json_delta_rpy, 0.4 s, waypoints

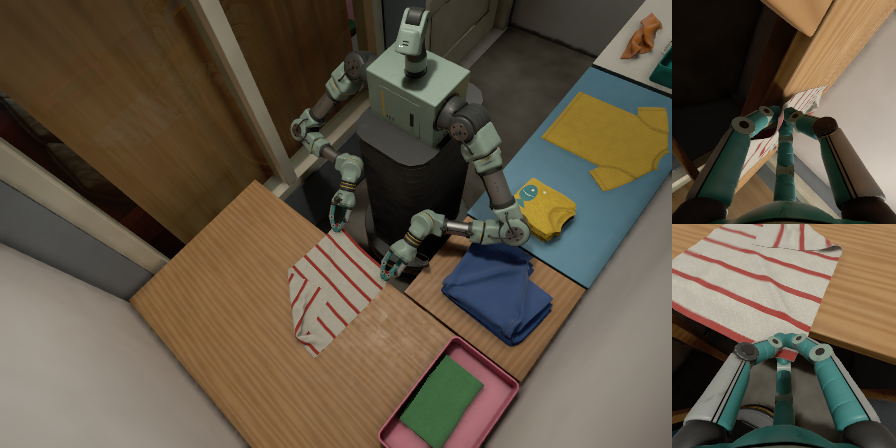R 448 -34 801, 79 31 -53, 7 -90 -42, 0, tips 0 -4 148, 4 5 149, -10 6 147. L 476 233 801, 85 -5 -53, 31 85 42, 0, tips 0 7 148, 8 -5 149, -7 -1 149. Base. Camera 809 612 2204, -23 -42 -88, -68 72 -16

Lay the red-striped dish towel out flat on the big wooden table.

{"right": {"position": {"x": 0.7, "y": -0.4, "z": 48.0}, "rotation": {"roll": 0.1, "pitch": 0.3, "yaw": -0.1}, "grip": 0.31, "thumb": {"thumb_x": 0.0, "thumb_y": 30.2, "thumb_z": -22.4}, "index": {"index_x": -35.7, "index_y": -24.5, "index_z": -36.5}, "middle": {"middle_x": 33.0, "middle_y": -19.0, "middle_z": -29.0}}, "left": {"position": {"x": -0.6, "y": 0.2, "z": 47.3}, "rotation": {"roll": 0.3, "pitch": 0.3, "yaw": -0.5}, "thumb": {"thumb_x": 0.0, "thumb_y": -12.0, "thumb_z": -6.0}, "index": {"index_x": -16.0, "index_y": 10.0, "index_z": -10.0}, "middle": {"middle_x": 17.0, "middle_y": 7.0, "middle_z": -10.0}}, "base": {"forward": 0.2, "left": 0.4, "turn_left": 0.0}}
